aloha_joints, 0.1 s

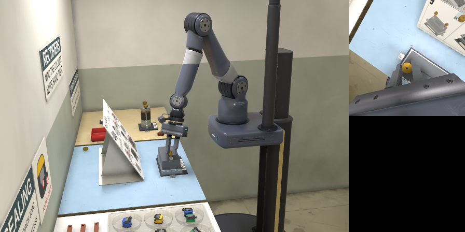R joints -25 40 117 49 10 -73, 395 188 104, 21 24 -95, 76 -65 1, 24. Torso joints 581. Base. Camera 605 1718 771, -14 -94 -31, -99 16 -2
[-0.437, 0.690, 2.038, 0.863, 0.169, -1.268, 0.22, 0.581, 0.000, 0.000, 0.000]

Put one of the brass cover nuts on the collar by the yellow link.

[-0.437, 0.710, 2.032, 0.932, 0.160, -1.338, 0.01, 0.581, 0.000, 0.000, 0.000]
